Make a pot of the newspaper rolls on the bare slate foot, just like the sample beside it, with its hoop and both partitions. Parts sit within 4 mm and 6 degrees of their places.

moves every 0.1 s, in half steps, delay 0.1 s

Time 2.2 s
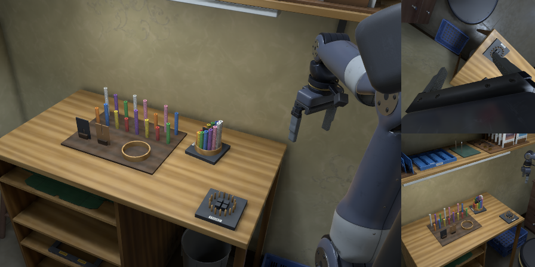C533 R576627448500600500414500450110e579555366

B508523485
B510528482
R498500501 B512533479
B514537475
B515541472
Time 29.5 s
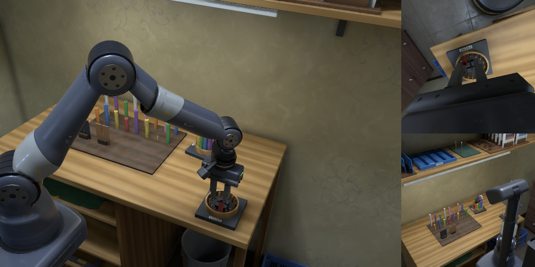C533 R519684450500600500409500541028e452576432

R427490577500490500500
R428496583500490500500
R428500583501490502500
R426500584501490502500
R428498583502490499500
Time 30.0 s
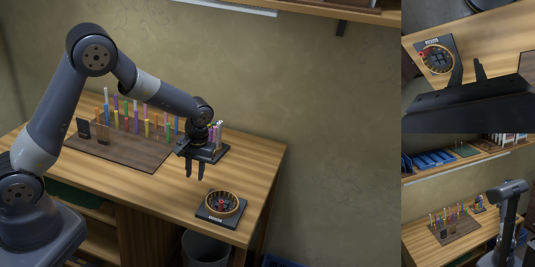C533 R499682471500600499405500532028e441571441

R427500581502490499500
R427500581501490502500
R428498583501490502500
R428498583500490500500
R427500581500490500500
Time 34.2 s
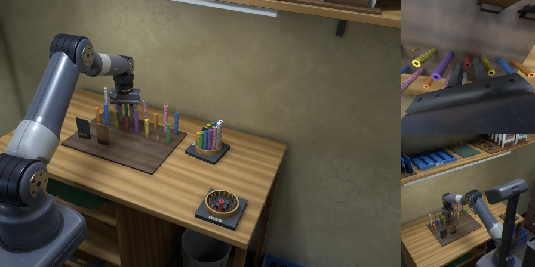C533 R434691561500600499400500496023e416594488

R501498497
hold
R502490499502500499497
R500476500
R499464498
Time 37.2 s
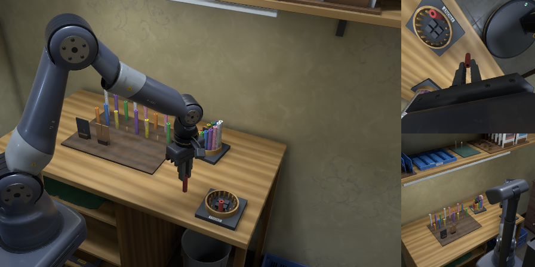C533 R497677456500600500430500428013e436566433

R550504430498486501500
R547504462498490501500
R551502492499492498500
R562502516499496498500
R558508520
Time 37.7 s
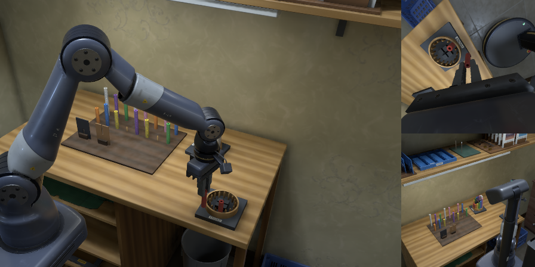C533 R514678446500600500439500421013e447572429

R534518514500498500500
R513516506
hold
hold
hold
hold
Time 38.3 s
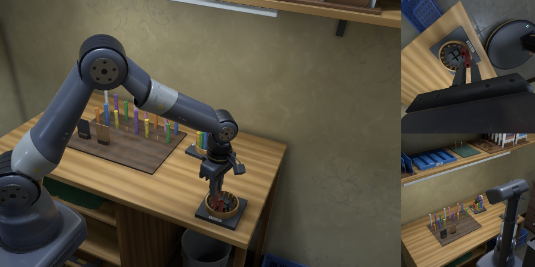C533 R519681448500600500439500420013e452575430

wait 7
R496500501
hold
hold
hold
R504504500
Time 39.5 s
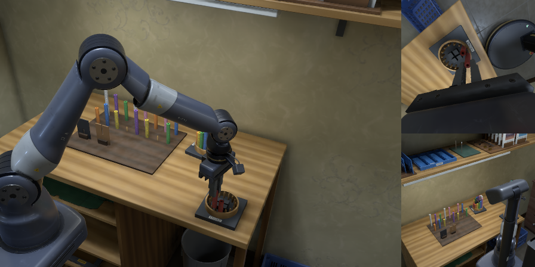C533 R518681448500600500439500420013e452575430

R507510501
R504512500
R500512500
R498510501
R498510501
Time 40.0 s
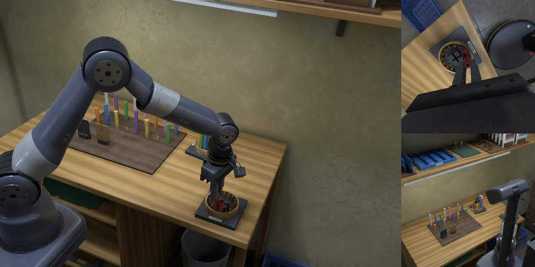C533 R520684448500600500439500420013e454577431

hold
hold
R499498498
hold
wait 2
R497512499
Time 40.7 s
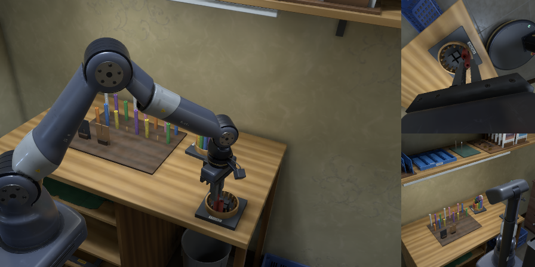C533 R520685448500600500439500420013e454577431

R497524499
R497522499
R499514498
R499506498
R497502499500500500515
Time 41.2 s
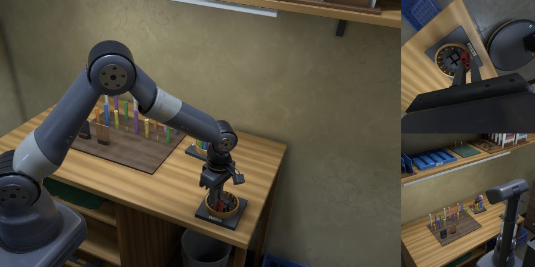C533 R519689448500600500439500420013e456579431

hold
hold
R500498500
R500496500
R499484503500502500500
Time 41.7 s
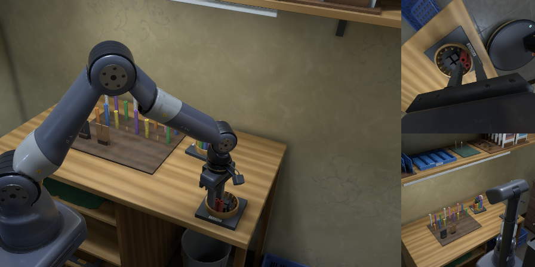C533 R519690448500600500439500420028e456579431

R494472511500506500500
R480472536500514500500
R466482561500524500500
R456486578500532500500
R451488587500534500500
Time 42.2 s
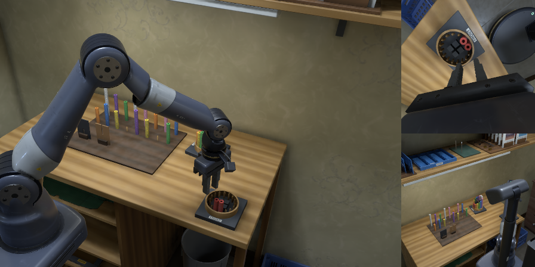C533 R513684460500600499427500432028e450575436

R449486592500536500500
R449486594500538500500
R449486592503538501500
R450488591503536501500
R452486589500536500500
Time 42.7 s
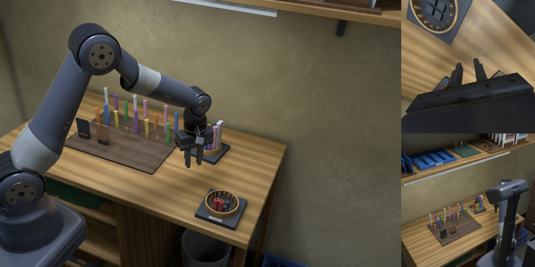C533 R499681485500600500408500461028e443574447

R449486592500538500500
R449486592501538502500
R450488591503538501500
R450488591502538499500
R450486591500538500500
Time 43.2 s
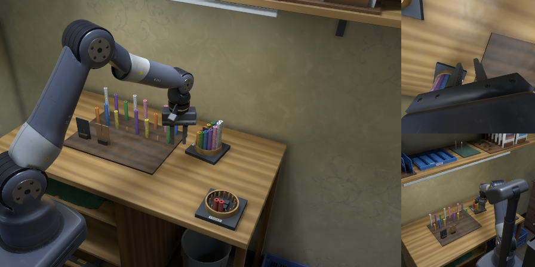C533 R486677511501600500400501496028e436576458

R450488589501538502500
R452490590503536501500
R454494590502536499500
R454500594500538500500
R456508595500538500500
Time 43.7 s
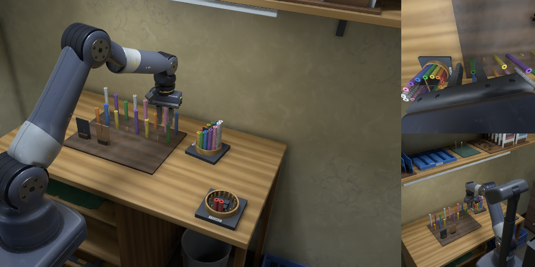C533 R473675536500600499405501531028e432583471

R459514596501538502500
R460516594503536501500
R463518590502534499500
R474514580502530499500
R486512562500524500500
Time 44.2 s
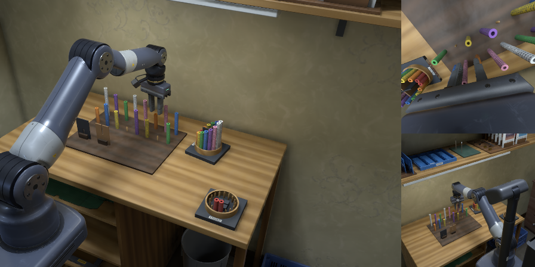C533 R464679560500600499419501558028e430597485

R496514534500514500500
R501520513502506499500
R503512501
hold
hold
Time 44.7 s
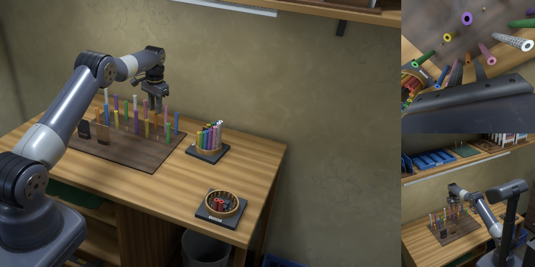C533 R463683567501600500425501566028e430607491

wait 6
R501498497
hold
hold
hold
R500510496
R500520496
R501524497
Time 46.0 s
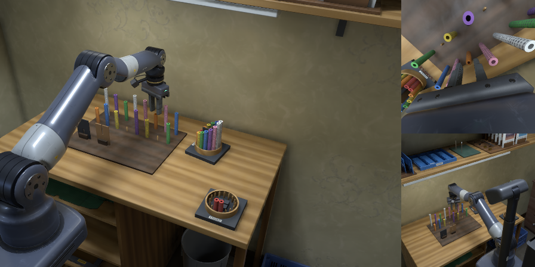C533 R463685566501600500425501566028e430607491

R499522498
R499514498
hold
hold
R499498498501500502483
hold
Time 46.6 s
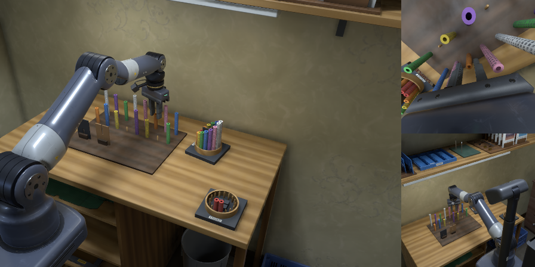C533 R463689566500600500425500566028e430609492

R501498497500500500500
hold
R499496498
R501482497
R501468497
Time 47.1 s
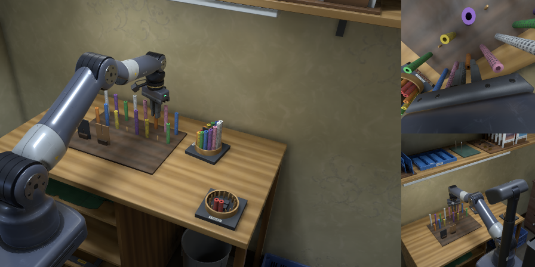C533 R463688566500600500425500566013e430608492

R501460497
R502460495
R508446484500504500500
R518430469500508500500
R524422454500512500500
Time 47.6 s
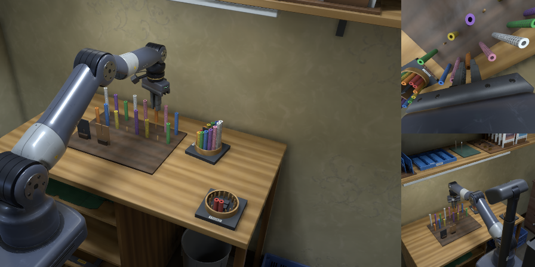C533 R464676564500600500426500567013e430601488

R533424442500514500500
R539442426500516500500
R545466415500518500500
R550488411500520500500
R551500408498520501500
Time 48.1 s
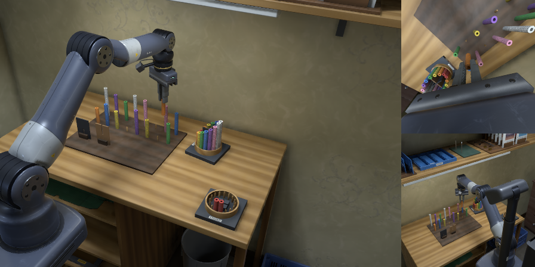C533 R475661546500600501437500578013e433585473

R551506406498520501500
R550506404499520498500
R550506404499518498500
R551504406500518500500
R551506408500520500500
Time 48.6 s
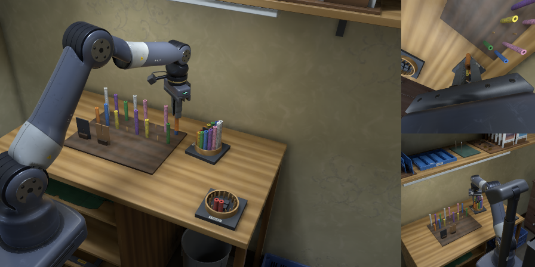C533 R489663520500600500452500588013e437577459

R552506406500520500500
R551506406500520500500
R549506407498520501500
R550506409497518499500
R551506406499518498500
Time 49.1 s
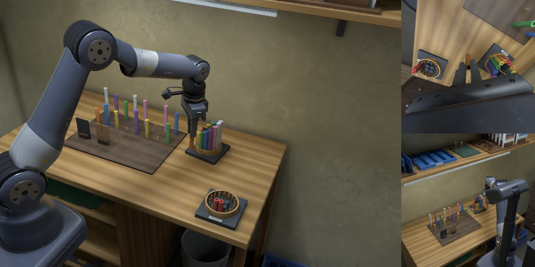C533 R503665495500600500470500595013e442574448

R551506406500520500500
R551506406500520500500
R551506408499520498500
R549506407499520498500
R551508406500520500500
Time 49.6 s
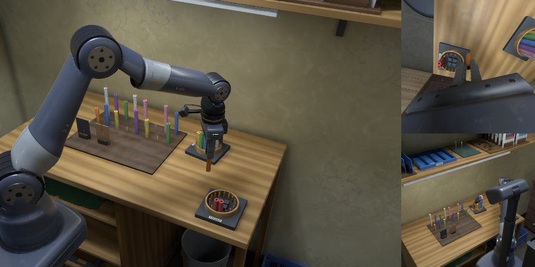C533 R517667470500600500488500599013e448574437

R550508409498518501500
R544510416498518501500
R539512426499516498500
R524528454499512498500
R511540478500508500500
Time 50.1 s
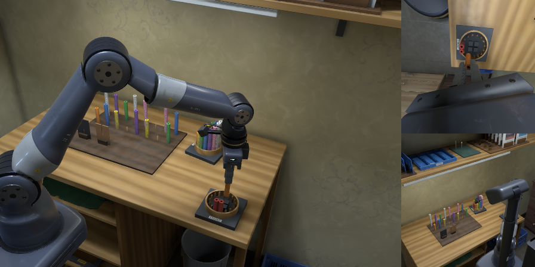C533 R529671447500600500505500600013e455578429

R501538493500504500500
R499526498
R498514501
hold
hold
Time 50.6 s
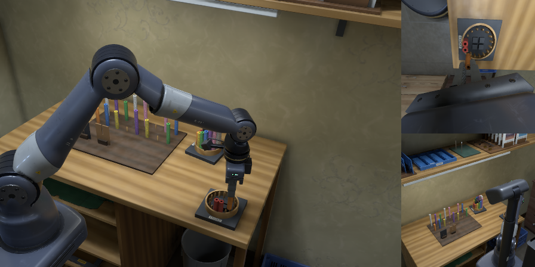C533 R530679446500600500507500600013e458580430

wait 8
R496500501
hold
hold
hold
R491502499
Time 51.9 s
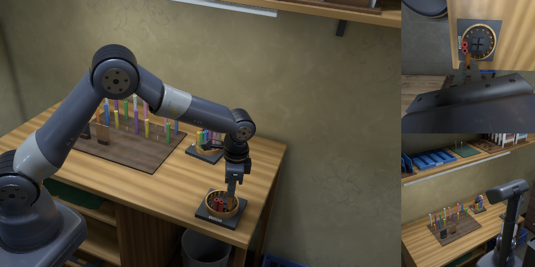C533 R530679446500600500507500600013e458580430

R485508500
R487510501
R494512500
R497512499
R497512499
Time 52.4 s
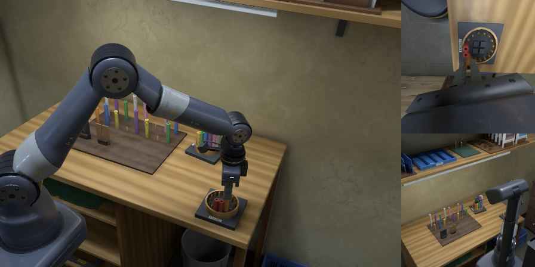C533 R527682446500600500507500600013e457580430

hold
hold
hold
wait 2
R499512498
R499524498
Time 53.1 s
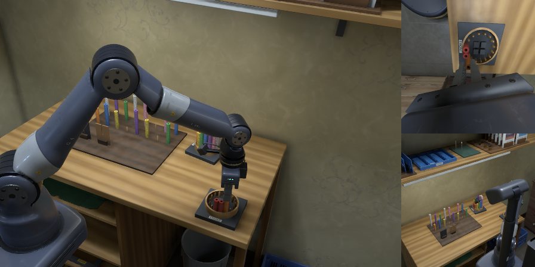C533 R527684446500600500507500600013e458581430

R499522498
R498512501
R498506501
R497502499500502500515
hold
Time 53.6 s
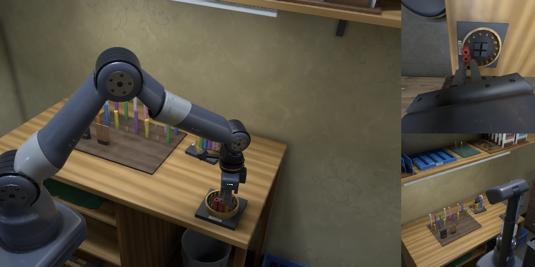C533 R527687446500600500508500600015e459582430

R499500498500500500500
R500498500
R498496501
R497482503
R492468507500498500500
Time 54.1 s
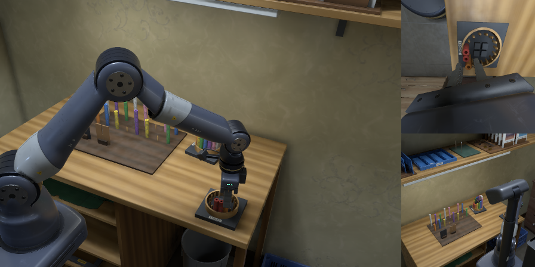C533 R527687446500600500508500600028e460582430

R472460526500492500500
R450462548500486500500
R436468565500480500500
R428476572500476500500
R425486576500474500500
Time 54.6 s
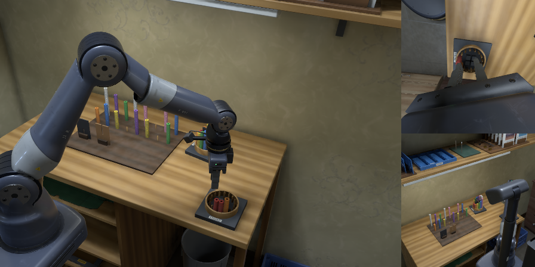C533 R514677459500600500493500600028e448573435

R422492579501472502500
R424494578501472502500
R423494576500472500500
R423494576500472500500
R425494576503472501500
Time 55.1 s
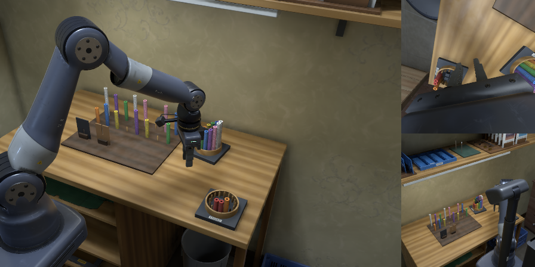C533 R493676481500600499467501594028e436569443

R425494576503472501500
R423494576500472500500
R423494576500472500500
R425494576501472502500
R425494576501470502500
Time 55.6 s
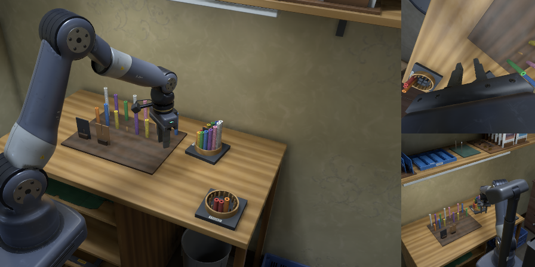C533 R474674500501600500445501584028e429568449

R424496574501472502500
R424494574501472502500
R425494576502472499500
R425494576502472499500
R423494576501472502500
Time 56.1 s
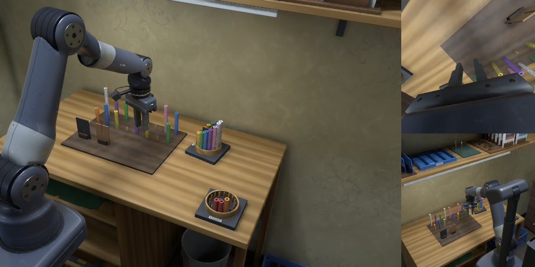C533 R452673523501600500423501563028e419570460

R425494576501472502500
R425494576500472500500
R426494573500472500500
R424496574503472501500
R425496576503472501500
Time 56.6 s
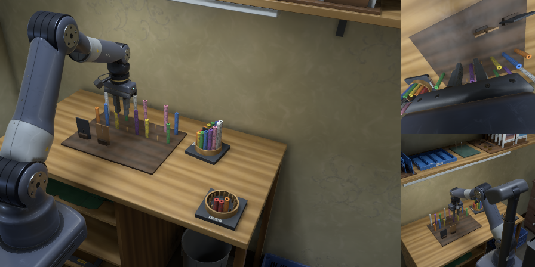C533 R431672544500600500409501541028e412576472

R425494576500472500500
R426494573500472500500
R426496573501472502500
R427510570501472502500
R432526566502474499500
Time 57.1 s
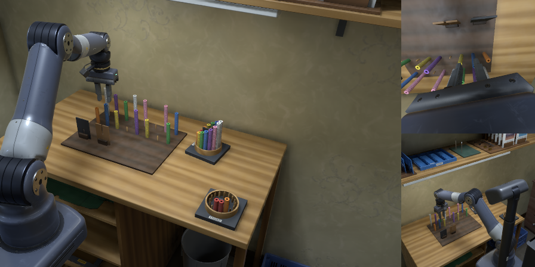C533 R410672565500600499401500515028e403588486

R447540551502480499500
R466548533501486502500
R486540514
R494528502
R499512498502500499500
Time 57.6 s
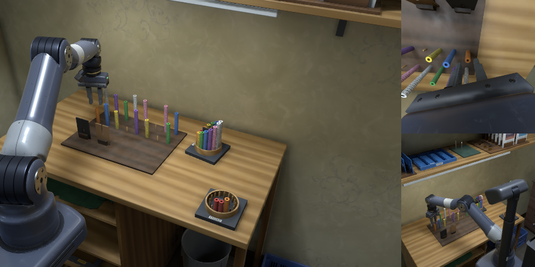C533 R402682574500600499400500504028e399599494

hold
hold
hold
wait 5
R505498496
hold
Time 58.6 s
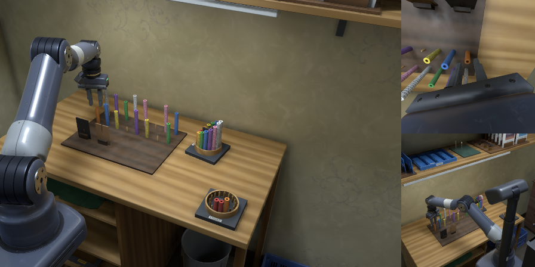C533 R402683574501600500400501504028e399599494

hold
hold
R501508497
R500520496
R500526496
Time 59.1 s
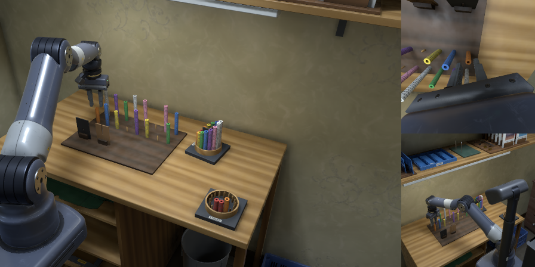C533 R402685574501600500400501504028e400600494

R501522497
R501512497
hold
hold
R501498497500500500483
hold
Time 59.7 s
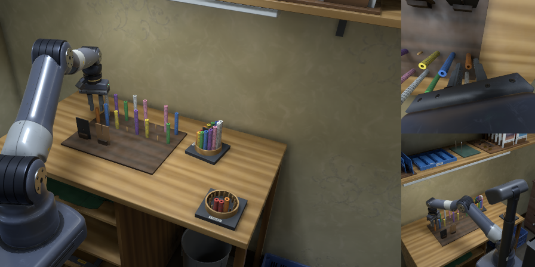C533 R402688573501600500400501504028e400601495

hold
hold
R502494499
R502482499
R501468497
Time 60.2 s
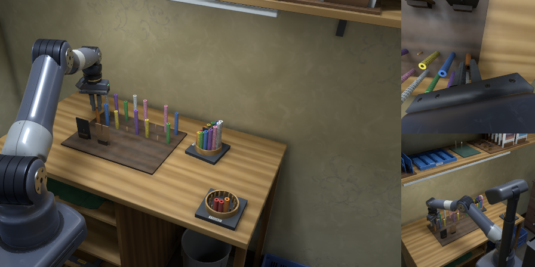C533 R402688574501600500400501504013e400600495

R501462497
R501458497
R506440493500496500500
R512420487500492500500
R521406477501492502500
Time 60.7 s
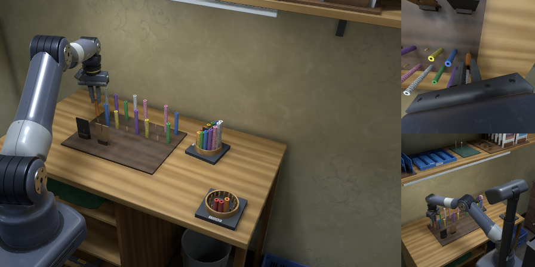C533 R403675573501600500400501502013e400594491

R528406467500490500500
R546432449500486500500
R561462432500484500500
R572486421500484500500
R573502419500486500500
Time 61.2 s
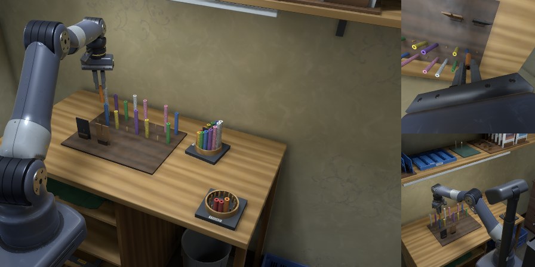C533 R415658560500600500401500490013e406579477

R573510419500486500500
R573510419500486500500
R573510419497484499500
R573510419497484499500
R573510419500486500500
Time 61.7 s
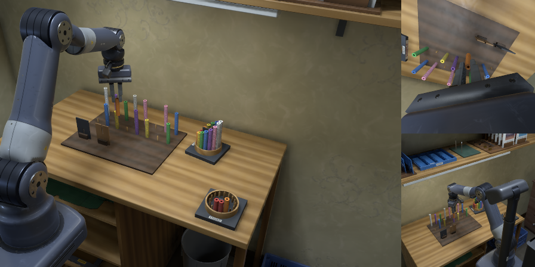C533 R435661538500600500403500475013e412570463

R573510419500486500500
R572512421499486498500
R575512418499486498500
R573510419500484500500
R572510421500484500500
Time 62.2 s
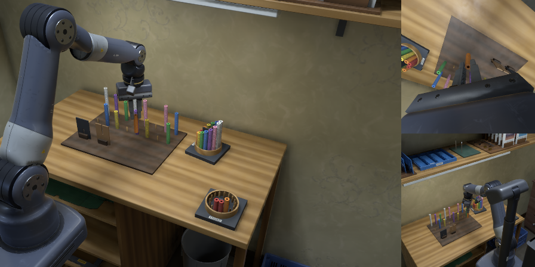C533 R455664516500600500407500462013e419566451

R573512419499486498500
R571512420499486498500
R573510419500484500500
R574510421500484500500
R573512419499486498500
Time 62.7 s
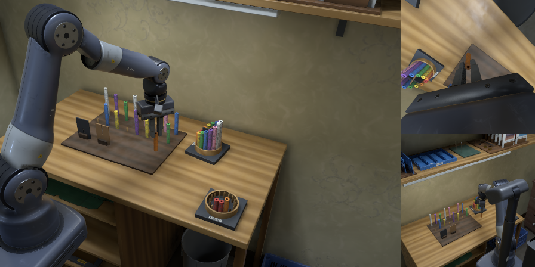C533 R475668495500600501414500449013e426565443

R571512420497486499500
R573512419497486499500
R571512420500486500500
R571512420500484500500
R574512421499484498500
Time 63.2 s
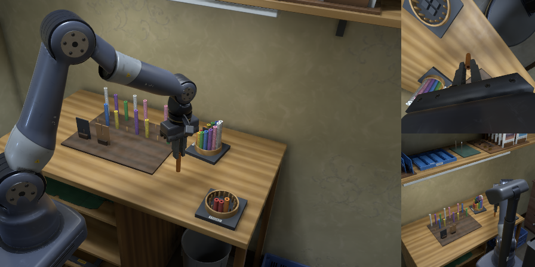C533 R494671473499600500422499438013e436567437

R572514421499486498500
R570512422499488498500
R561514428499490498500
R550514443500494500500
R533518463500496500500
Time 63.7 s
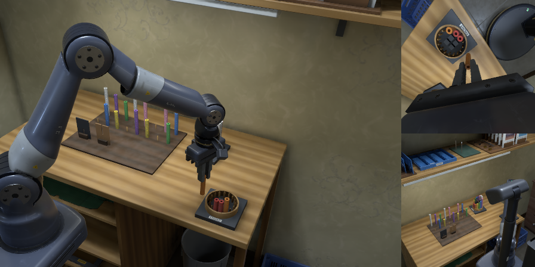C533 R513675452500600500430500429013e447572431

R513520484
R502512495
hold
R498498501499500498500
hold
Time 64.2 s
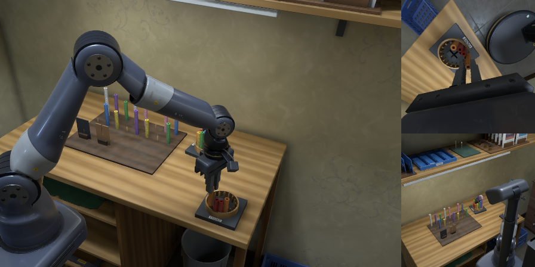C533 R516678449500600500431500428013e449573430

R498500501
hold
hold
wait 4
R496498501
hold
